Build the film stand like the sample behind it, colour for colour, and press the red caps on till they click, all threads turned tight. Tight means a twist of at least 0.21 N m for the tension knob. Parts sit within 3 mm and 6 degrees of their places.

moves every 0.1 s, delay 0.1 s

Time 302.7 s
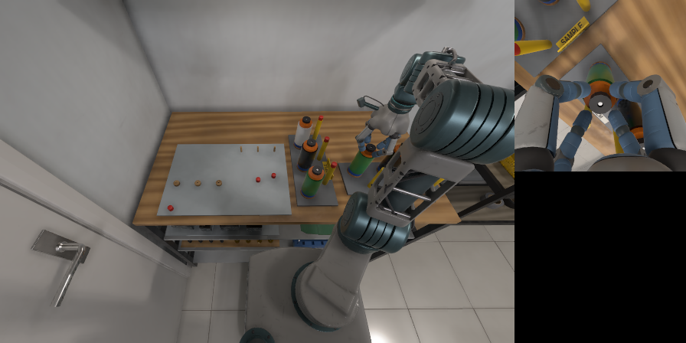C555 R599630369500600500599500513042t500469657i531500657m500530657r469500657e572547304 E502555

R500500500500446500500
R500500500500445500500
R500500500500445500500
R500500500500446500500
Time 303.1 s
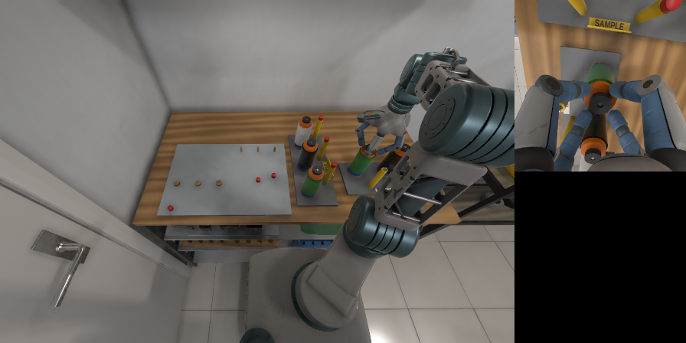C555 R599630369500600500551500586042t500469657i531500657m500530657r469500657e575547303 E502555

R500500500500446500500
R500500500500446500500
R500499500500445500500
R500499500500445500500
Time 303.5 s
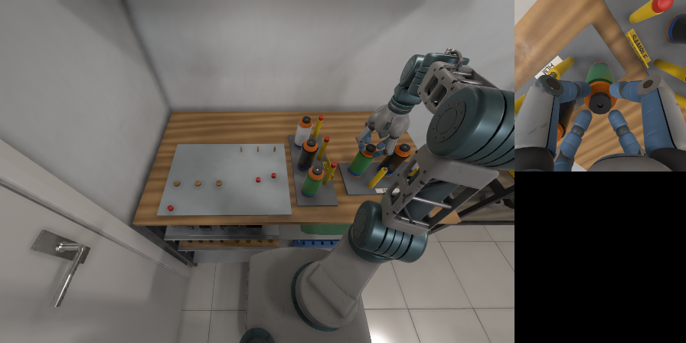C555 R599630369500600500485500599042t500469657i531500657m500530657r469500657e578547302 E502555

R500500500500446500500
R500501500500446500500e509502498
R500500500500445500500
R500500499500445500500
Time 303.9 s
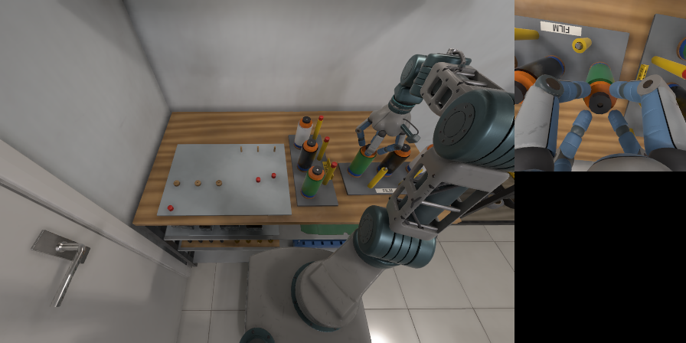C555 R599630369500600500413500550042t500469657i531500657m500530657r469500657e581548301 E502555

R499500500500446500500
R500500500500446500500
R500500500500445500500
R500500500500445500500
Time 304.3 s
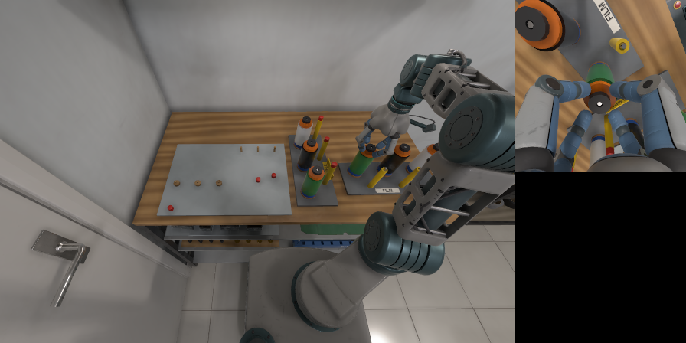C555 R599630369500600500402500482042t500469657i531500657m500530657r469500657e583548300 E502555

R500500500500446500500
R500500500501458500500
R500499500501478500500
hold
